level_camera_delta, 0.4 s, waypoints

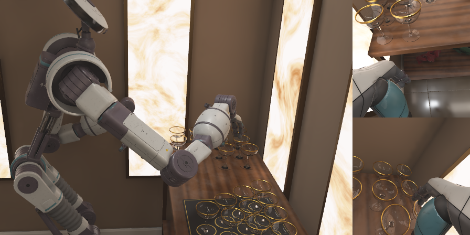R 299 838 1804, 0 100 0, 62 0 78, 119, tips 21 -12 152, 29 129 154, 6 129 155. L -195 986 1908, -31 87 -39, -81 -46 -37, 119, tips 21 14 152, 30 -130 154, 6 -130 154. Base. Camera 1732, 1 38 93, 100 -4 0

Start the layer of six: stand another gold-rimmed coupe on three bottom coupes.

R493530527501495499500t500501500i500500500m500500500 L500500499500500500500i500500500m500500500
